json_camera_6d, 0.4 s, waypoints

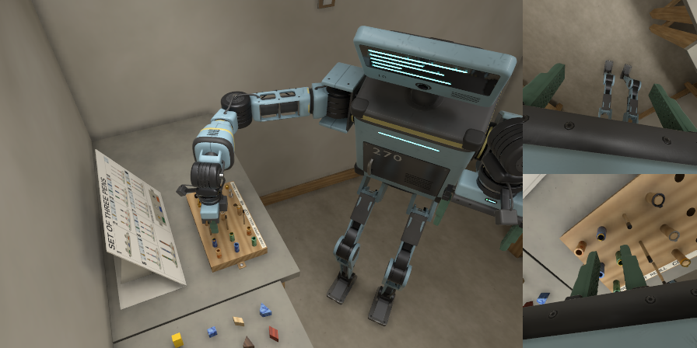R -140 155 1112, 3 73 68, 0 -68 73, 28. L 408 110 712, 2 73 68, -85 -34 40, 110. Base. Camera 988, -2 -73 -68
{"right": {"position": [-0.140, 0.155, 1.112], "rotation": [-1.000, 0.022, 0.014, -0.004, -0.683, 0.730], "gripper": 0.028}, "left": {"position": [0.408, 0.110, 0.712], "rotation": [-0.525, 0.588, -0.615, -0.850, -0.342, 0.400], "gripper": 0.110}, "base": [0.000, 0.000, 0.000]}

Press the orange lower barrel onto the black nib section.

{"right": {"position": [-0.130, 0.212, 1.093], "rotation": [-1.000, 0.021, 0.012, -0.005, -0.681, 0.732], "gripper": 0.028}, "left": {"position": [0.408, 0.110, 0.712], "rotation": [-0.526, 0.588, -0.615, -0.850, -0.342, 0.400], "gripper": 0.110}, "base": [0.000, 0.000, 0.000]}
